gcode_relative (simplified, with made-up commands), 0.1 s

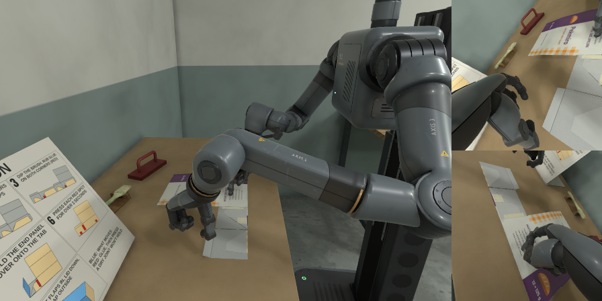R 411 66 26, -16 -14 -98, 76 62 -21, 0, tips 35 77 95, 29 110 121, 6 40 65, -13 37 59. L 499 370 54, -7 4 -100, -86 50 8, 25, tips 17 -18 108, 26 -74 109, 6 -44 75, -13 -40 67. Base. Camera 358 841 440, 13 -92 -37, -99 -14 -1

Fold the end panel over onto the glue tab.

T2 G91 G1 X-1.7 Y0.7 Z-9.4 A-0.3 B0.1 C-0.3 S25.0
